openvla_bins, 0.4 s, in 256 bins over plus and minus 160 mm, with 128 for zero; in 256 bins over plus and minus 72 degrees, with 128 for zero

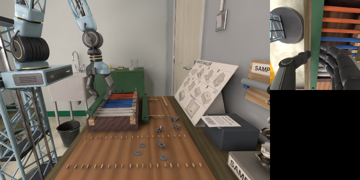R -175 28 737, 8 96 26, 100 -7 -5, 23, tips 0 -24 175, 30 23 178, 0 23 178, -30 23 177. Camera 322, -5 -96 -27

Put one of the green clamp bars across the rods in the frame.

129 141 132 128 128 128 15 128 120 131 128 131 129 128 132 129 128 132 129
